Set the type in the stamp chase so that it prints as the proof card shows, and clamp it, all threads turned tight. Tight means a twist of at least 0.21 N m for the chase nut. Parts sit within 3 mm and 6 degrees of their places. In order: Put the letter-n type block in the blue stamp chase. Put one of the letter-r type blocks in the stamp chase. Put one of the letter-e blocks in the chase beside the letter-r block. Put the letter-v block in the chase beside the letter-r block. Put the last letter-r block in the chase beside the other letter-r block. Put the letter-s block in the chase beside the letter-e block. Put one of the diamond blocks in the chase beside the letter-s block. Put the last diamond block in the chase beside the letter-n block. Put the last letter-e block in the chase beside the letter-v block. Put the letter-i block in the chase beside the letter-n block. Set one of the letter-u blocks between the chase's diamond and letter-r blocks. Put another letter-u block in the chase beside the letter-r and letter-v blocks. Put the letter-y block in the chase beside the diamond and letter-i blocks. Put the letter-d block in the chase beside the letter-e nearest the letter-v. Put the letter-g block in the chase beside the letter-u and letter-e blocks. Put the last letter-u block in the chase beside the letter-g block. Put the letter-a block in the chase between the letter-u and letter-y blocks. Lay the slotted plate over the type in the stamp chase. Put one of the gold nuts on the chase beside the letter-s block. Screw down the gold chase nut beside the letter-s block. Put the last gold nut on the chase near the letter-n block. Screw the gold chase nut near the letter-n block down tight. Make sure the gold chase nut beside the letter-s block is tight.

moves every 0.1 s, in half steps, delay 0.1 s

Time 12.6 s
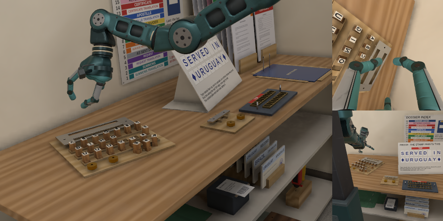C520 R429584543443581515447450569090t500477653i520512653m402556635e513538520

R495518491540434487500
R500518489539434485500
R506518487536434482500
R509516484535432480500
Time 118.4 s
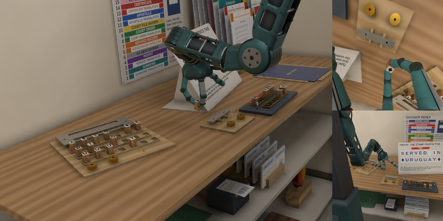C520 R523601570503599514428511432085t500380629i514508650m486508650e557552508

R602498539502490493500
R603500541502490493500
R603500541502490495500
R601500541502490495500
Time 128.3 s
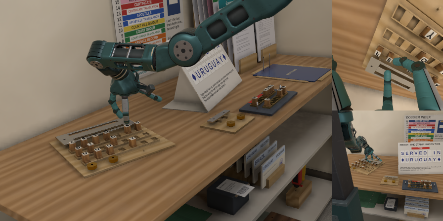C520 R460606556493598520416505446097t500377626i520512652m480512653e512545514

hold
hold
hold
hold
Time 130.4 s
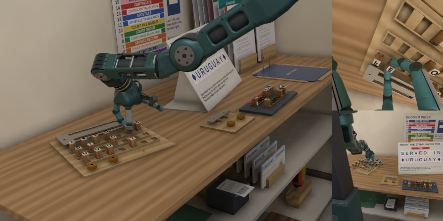C520 R462614558493598521417506445087t500379628i514508650m486508651e512548514

Rm506497497
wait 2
R500476500
R501450504501500502500
R511442524505498509500
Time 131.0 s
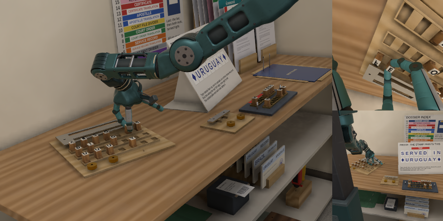C520 R462612558493598521417506445086t500379628i514508650m486508651e513549514

R526452548510496515500
R552468566512494515500
R573484575512492510500
R587498572512492504500
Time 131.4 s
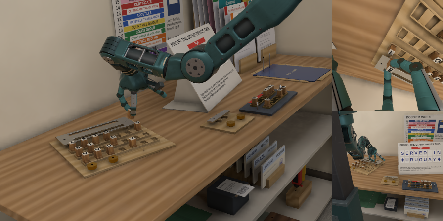C520 R469602568483595527418502443086t500379628i514508650m486508650e525562516

R592500568510492498500
R595500561507492495500
R598500557506494493500
R602500551505494490500
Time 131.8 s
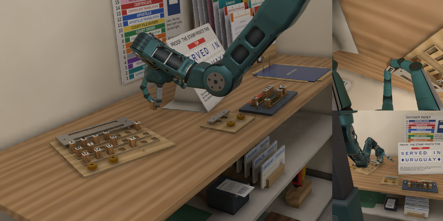C520 R486601580482593531421505438086t500379628i514508650m486508650e536569518

R605500546502492489500
R603500543500492487500
R603500543500492487500
R606498539500492487500
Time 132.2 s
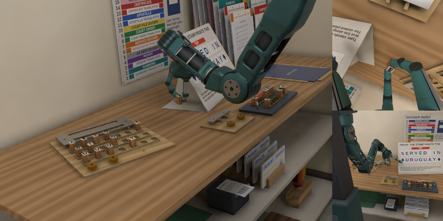C520 R508601589487594531426512434086t500379628i514508650m486508650e547575519

R606498537497492486500
R606500537495492487500
R606500539496490489500
R606498539496490489500
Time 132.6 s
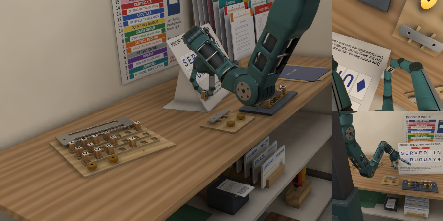C520 R531601597494596528431516429086t500379628i514508650m486508650e557578521

R605498540495490491500
R605500542495492491500
R604500544495492493500
R602498545497492493500
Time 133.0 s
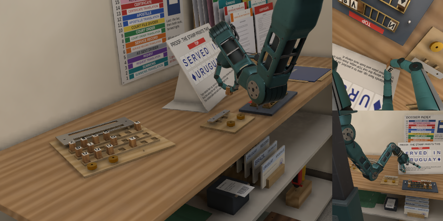C520 R556601606499597523439517423086t500379628i514508650m486508650e568579525

R600500546498494494500
R593502544499494496500
R581504540499496498500
R560512529499498498500
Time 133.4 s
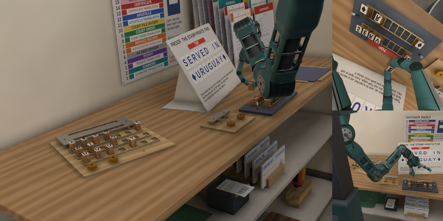C520 R576601615500598520443517419086t500379628i514508650m486508650e575577531

R540514521501498497500
R521510511
hold
hold
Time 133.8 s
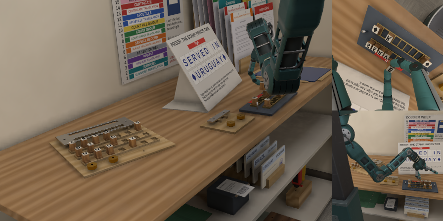C520 R584604618501598521444518419086t500379628i514508650m486508650e578576532

hold
R496510500493500488500
R494520500487500477500
R494526502490500480500
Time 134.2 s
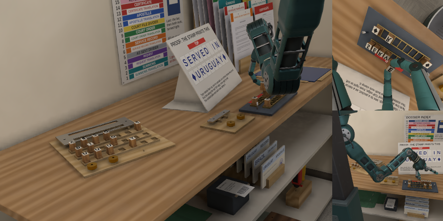C520 R584604618504598519445518419086t500379628i514508650m486508650e577576532

R498526501
R500522500
R500516500
R500512500
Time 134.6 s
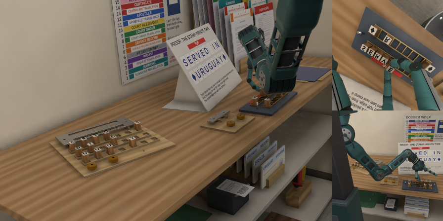C520 R584610618512598514446519418086t500379628i514508650m486508650e575576533

R500508500
R497504499
R497502499
R495502498
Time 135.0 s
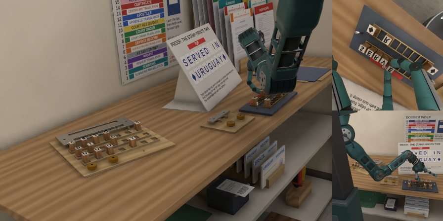C520 R583611618512598515446519418086t500379628i514508650m486508650e575576532

hold
R500504500499500503500
R503506501498500507500
R507506502497500514500
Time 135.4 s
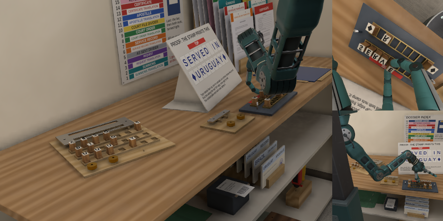C520 R583612618511598514446518418086t500379628i514508650m486508650e575576532

R509506501495500521500
R509506501495500521500
R507504502497500516500
R503502501499500509500
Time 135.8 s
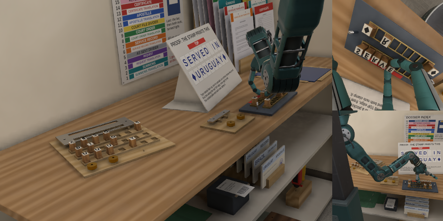C520 R584613618499599512444509417086t500379628i514508650m486508650e578575533

hold
hold
Ri503502499m497502499
hold
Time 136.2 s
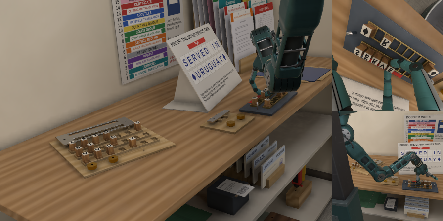C520 R584613618495599511444507417086t500379628i514508650m486508650e579575534

hold
Ri503502499m497502499
Rt500501500i505503501m495503501
Ri503501502m497502502
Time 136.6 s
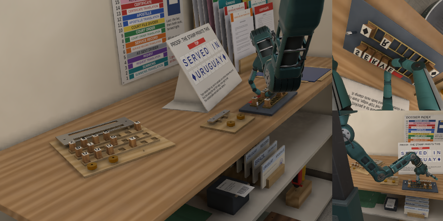C520 R584614618495599511444507417091t500379629i518510649m482510649e579575534

Rt500499498i500500501m500500501
Rt500498498i499499501m501499501
Rt500498498i499500501m501500501
Rt500498498
Rt500498498i501500501m499501501
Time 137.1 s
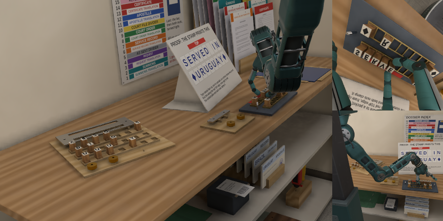C520 R584614619495599512444507417092t500384633i520512652m480511652e579575534

Rt500498498i501500501
R500496500t500498498m499500501
R500472500t500498498
R500448500t500498498
R500444500
R500458500
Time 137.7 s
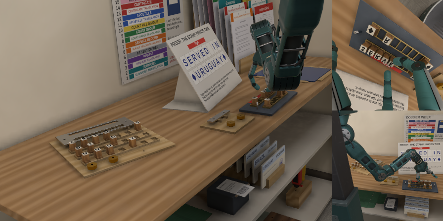C520 R584607619495599512444507417092t500384633i521512652m479512653e579575535

R500476500
hold
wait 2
Rt500512509m496502500
Rt500511508m493504502
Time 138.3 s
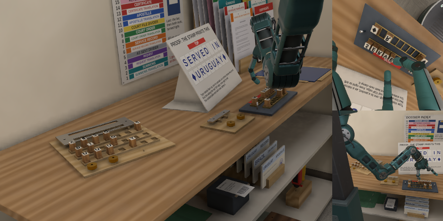C520 R584602619495599512444507417092t500385633i521512652m479512653e579573537

Rt500511508m493504502
Rt500511507m493504502
Rt500512506m493504501
Rt500512506m493504501
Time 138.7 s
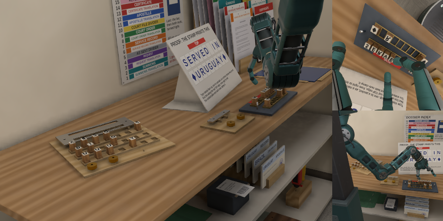C520 R584602619495599512444507417089t500398643i521512652m472516654e579573537

Rt500512505m493504501
Rt500512505m493504501
Rt500512504m493504500
Rt500513504m492504501
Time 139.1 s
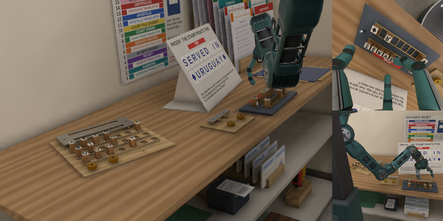C520 R584602619495599512444507417084t500414650i521512652m464521656e579573537

Rt500513503m492504500
Rt500513503m492504500
R497498497t500513502m492504500
R483488489500498500500t500513501m492504499
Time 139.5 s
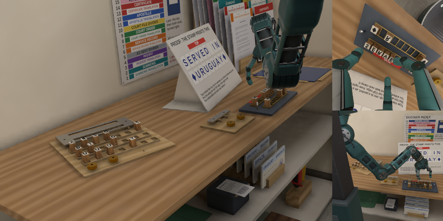C520 R584602619495599512444507417080t500430655i521512652m455526656e579573537

R464478477498496501500t500513501m492504499
R440478458498494501500t500513500m492504499
R420486445497494499500t500513500m492504499
R409496440497492499500t500513499m492504498
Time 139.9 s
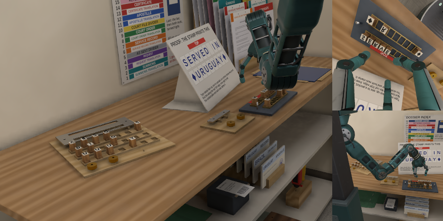C520 R575599612495599511447506416076t500449656i521512652m445532655e574575533

R407500441496490501500t500513498m492504498
R407502441496490501500t500512498m492504498
R409502440496490501500t500511498m492504498
R409502440496488501500t500509499m493504498
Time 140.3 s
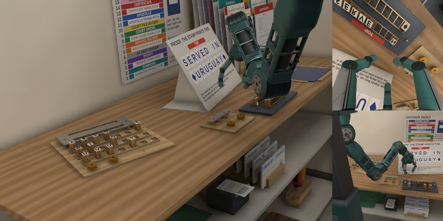C520 R558599602494599509452505413073t500463654i521512652m437536653e569578528

R409502440496486501500t500508499m493504497
R407502441494486502500t500507499m493504497
R407504441494486502500m493504497
R409502440496486501500m493504496
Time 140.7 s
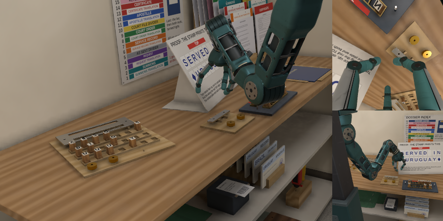C520 R538599590493600506460503408072t500474653i521512652m429541650e562579522

R409502440496486501500m493504497
R409502438495486504500m493504496
R409502440495486504500m493504496
R409502440494486502500m493504496
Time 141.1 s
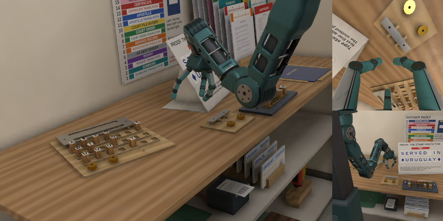C520 R519599577492600503469500405077t500476653i521512652m420546647e555579518

R407502441496484501500m493504496
R407502441497484503500m493504495
R409502440497486503500m494503496
R409502440495486504500m495503497
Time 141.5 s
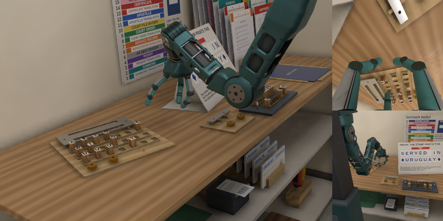C520 R499600565490600500480498402083t500476653i521512652m412551642e547577515

R409502440495486504500
R409502440497486503500m497502498
R409500440497486503500m497502498
R409500440498488505500m497502497
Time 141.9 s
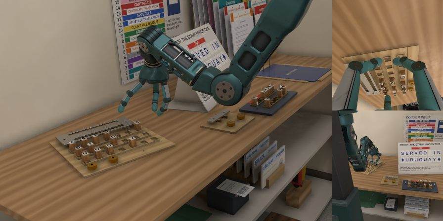C520 R480601553489599496490495401087t500476653i521512652m407554638e537572511

R409502440498488505500m497502498
R407502441497488503500m497502498
R407502441497490503500
R409502440499490503500m498501498
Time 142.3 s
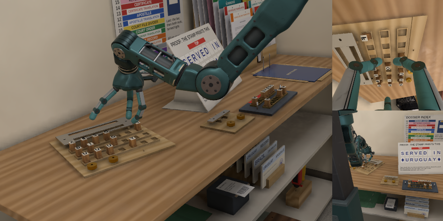C520 R458601539487599493500493400091t500476652i521512652m402557635e523563507

R411504439499490503500
R420508445500492504500
R431512453500496504500
R449520468499496503500
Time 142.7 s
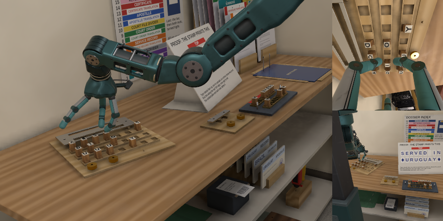C520 R441602529487599491506492400091t500476652i521512652m401557634e514554503

R467522480
R486516490
hold
hold
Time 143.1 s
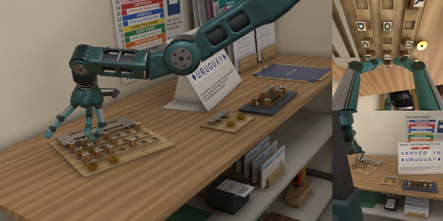C520 R434606524486599491508492401091t500476652i521512652m401557634e508547501

hold
hold
R501510502
R501520502
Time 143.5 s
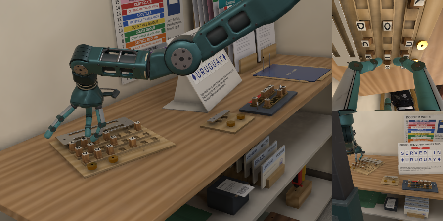C520 R434606524486599491507492401091t500476652i521512652m401557634e508547501

R501526502
R501526502
R501526502
R500520500
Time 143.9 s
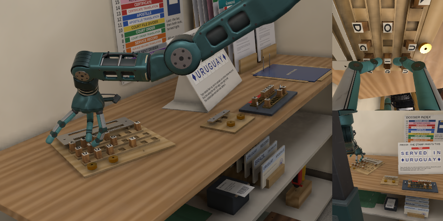C520 R434611524486599491507492401091t500476652i521512652m401557634e508547502

R500512500
hold
R500502500
hold
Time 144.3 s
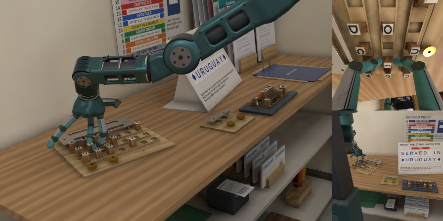C520 R434614524486599491507492401091t500476652i521512652m401557634e508546502

hold
hold
Rt500505500i497498500
Rt500507499i493496497
Rt500508498i493496497
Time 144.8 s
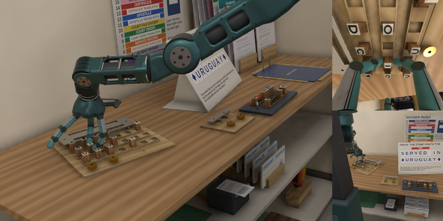C520 R434614524486599491507492401089t500479652i519511652m401557634e508546502

Rt500508498i493496497
Rt500508498i493496497
hold
Ri493496496
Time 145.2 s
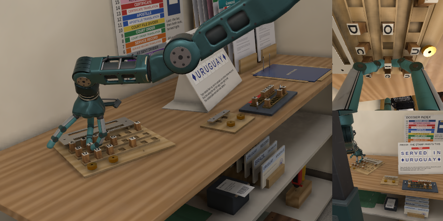C520 R434614524486599491507492401081t500485652i515509650m401557634e508546502

Rt500505498
hold
hold
R500470500
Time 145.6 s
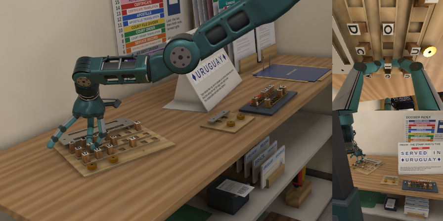C520 R434614524486599491507492401081t500485652i515509650m401557634e508546502

R500444500498504501500
R494438502495528504500
R489452504489552506500
R483460506486568509500
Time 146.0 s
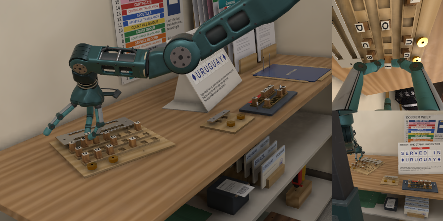C520 R432603524481598490489488401081t500485652i515509650m401557634e506544502

R482464509485574510500
R481464513481578513500
R483462517480576514500
R487464522477574517500
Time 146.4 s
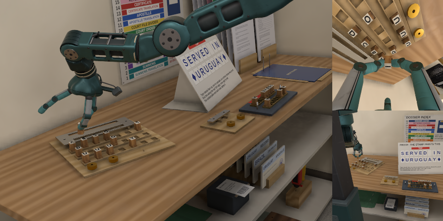C520 R429596527469595492447476419081t500485652i515509650m401557634e503535504

R489466528475574518500
R495474532473572519500
R499478537470570518500
R504486539466568519500
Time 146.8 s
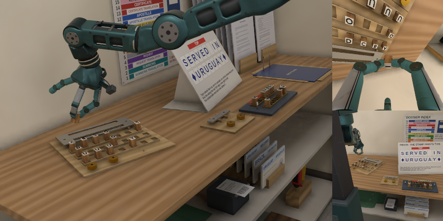C520 R426590532453588497419455462081t500485652i515509650m401557634e503532510

R507492542465568520500
R512498544462568518500
R516500548459566517500
R520500548458564518500
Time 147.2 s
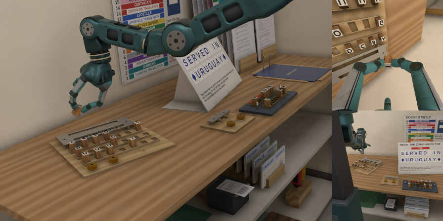C520 R428588543439579503423441524081t500485652i515509650m401557634e510541520

R524502548457564516500
R532504550454564515500
R538504550452564514500
R545504552451562512500
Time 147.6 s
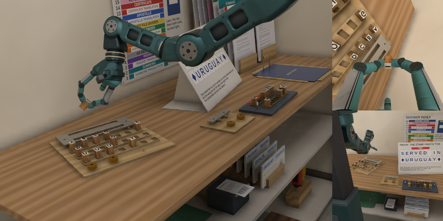C520 R435588553433574508453449572081t500485652i515509650m401557634e520550527

R551502551452562509500
R557502551452562507500
R565502548450562504500
R571502548449562502500
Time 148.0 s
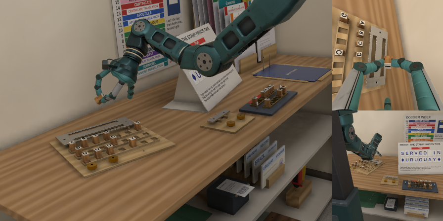C520 R445589562433573513490474596081t500485652i515509650m401557634e529557531

R577502546451562501500
R583504544452562499500
R588504542452562497500
R592502540452562492500
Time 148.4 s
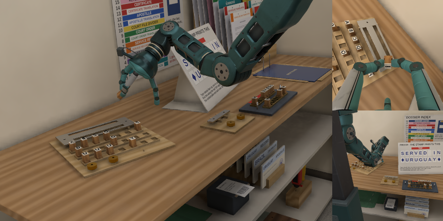C520 R464589572440579515539513591081t500485652i515509650m401557634e546568532

R598502538453564490500
R601504537455564489500
R604504534456564486500
R608502532456566484500
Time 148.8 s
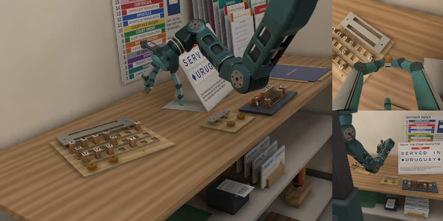C520 R486590580453587512576534556081t500485652i515509650m401557634e557573531

R609502530458566484500
R611504529460566483500
R613504528461566481500
R615502528462568478500
